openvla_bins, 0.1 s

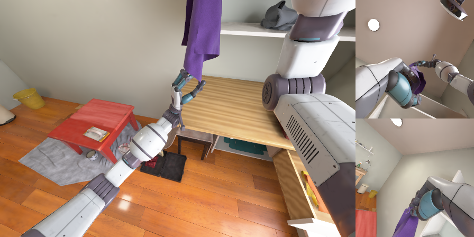R 64 -426 226, -46 20 86, -54 -84 -9, 0, tips 20 46 154, 31 61 154, 6 61 153. L 87 -163 491, 79 -56 -25, 54 46 70, 38, tips 22 -30 154, 30 -88 155, 6 -87 155. Base. Head 0 46. Camera 1354, 0 -69 -72

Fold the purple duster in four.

128 128 128 128 128 128 0 128 128 128 128 128 128 128 128 128 128 128 128 128 128 128 61 128 127 128 128 129 128 128 129 128 128 128 128 128 128
